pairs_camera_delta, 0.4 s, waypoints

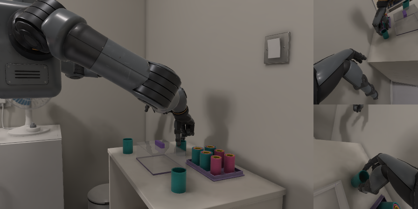R 107 154 1022, -1 99 11, 51 -9 86, 25, tips 16 16 124, 26 72 126, 6 44 75, -13 40 67. L -6 33 1304, -1 99 11, -86 -7 50, 96, tips 17 13 122, 29 -106 123, 6 -107 125, -18 -107 121. Camera 319, 1 -99 -10

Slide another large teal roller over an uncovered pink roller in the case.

R: position x=+3 y=-23 z=-7 rotation rx=+0.0 ry=-0.5 rz=-0.1 grip=-16 thumb thumb_x=+1 thumb_y=+12 thumb_z=-2 index index_x=-1 index_y=-12 index_z=-3 middle middle_x=+0 middle_y=+0 middle_z=-3 ring ring_x=+0 ring_y=+0 ring_z=-3 | L: position x=+0 y=+0 z=+0
